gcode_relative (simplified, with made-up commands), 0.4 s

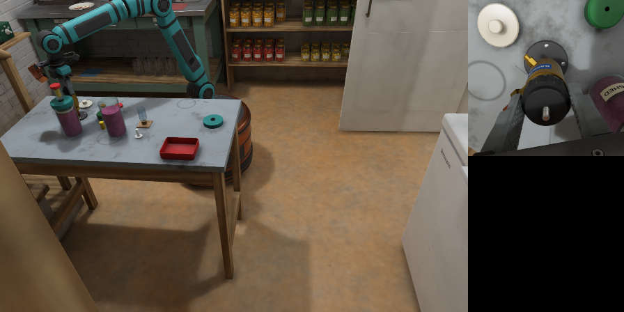R 616 -493 947, -1 0 -100, 55 83 0, 47. Base. Camera 2002 437 1674, -78 -10 -62, -9 99 -6

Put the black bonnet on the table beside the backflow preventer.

G91 G1 X0.4 Y1.1 Z1.5 A-0.1 B0.2 C22.4 S40.9
